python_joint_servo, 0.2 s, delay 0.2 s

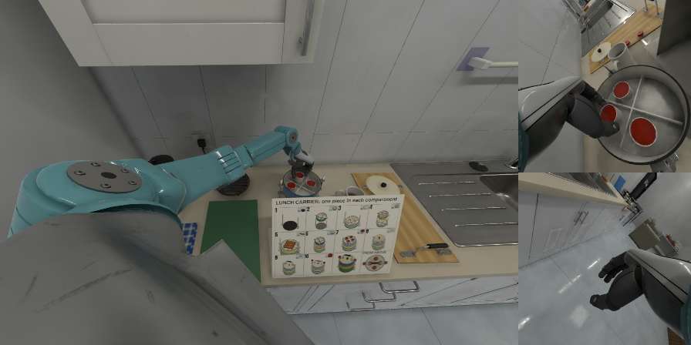R joints 18 67 -40 69 48 -31 44, 426 -607 111, -1 0 -100, 86 -50 0, 38, tips 15 20 124, 24 73 125, 7 73 125. L joints 50 28 -32 46 57 -59 -31, 597 335 155, -9 4 -99, -89 45 10, 22, tips 16 -21 124, 15 -71 126, 7 -44 67. Torso joints 475. Base. Head 46 45. Camera 82 58 722, 50 51 -70, 72 -70 0
right.servo_j([0.313, 1.174, -0.692, 1.203, 0.834, -0.546, 0.761])
right.gripper.move(0.038)
right.move_thumb(0.015, 0.020, 0.124)
right.move_index(0.024, 0.073, 0.125)
right.move_middle(0.007, 0.073, 0.125)
left.servo_j([0.878, 0.488, -0.553, 0.799, 0.993, -1.026, -0.545])
left.gripper.move(0.022)
left.move_thumb(0.016, -0.021, 0.124)
left.move_index(0.015, -0.071, 0.126)
left.move_middle(0.007, -0.044, 0.067)
torso.move(0.475)
base.move(0.000, 0.000, 0.000)
head.move(0.798, 0.782)

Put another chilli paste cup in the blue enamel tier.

right.servo_j([0.314, 1.174, -0.692, 1.202, 0.835, -0.545, 0.760])
right.move_thumb(0.015, 0.020, 0.125)
right.move_index(0.024, 0.073, 0.126)
left.servo_j([0.871, 0.477, -0.551, 0.769, 0.993, -0.997, -0.566])
left.gripper.move(0.007)
left.move_thumb(0.015, -0.026, 0.124)
left.move_index(0.016, -0.065, 0.125)
head.move(0.797, 0.782)
